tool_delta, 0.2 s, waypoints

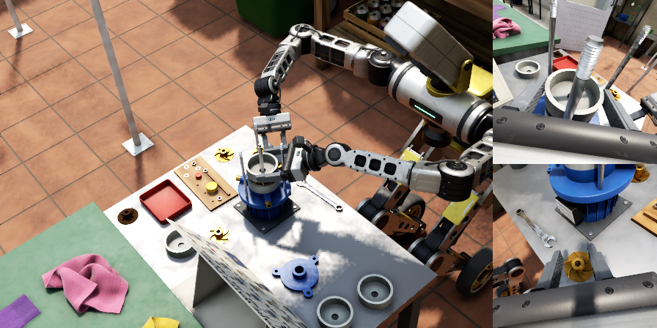R -43 1376 1366, 8 64 -77, -99 0 -11, 40. L -73 1256 1213, -93 31 21, 22 0 97, 86. Base. Camera 1438, -7 71 70, 100 10 0

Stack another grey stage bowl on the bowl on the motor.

R500500500 L488500504500500500496 B500500500
